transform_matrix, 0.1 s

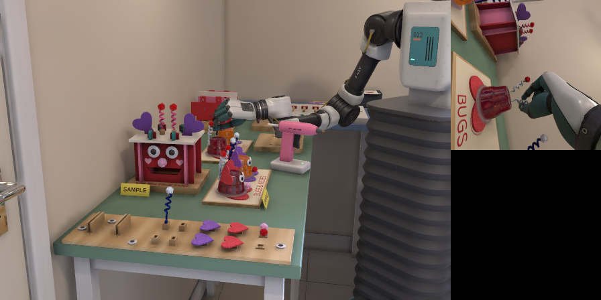R 499 -438 95, 54 -65 -53, 81 22 54, 0, tips 15 35 124, 16 56 126, 7 44 70, -10 41 62, -21 40 56. Base. Camera 1346 811 434, -56 -78 -27, -81 58 0
matrix: 0.235 0.810 0.537 0.499 0.722 0.225 -0.655 -0.438 -0.651 0.542 -0.532 0.095; gripper: 0.000; thumb: 0.015 0.035 0.124; index: 0.016 0.056 0.126; middle: 0.007 0.044 0.070; ring: -0.010 0.041 0.062; little: -0.021 0.040 0.056
base: 0.000 0.000 0.000

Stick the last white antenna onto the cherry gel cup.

gripper: 0.001; thumb: 0.015 0.034 0.125; index: 0.016 0.057 0.125
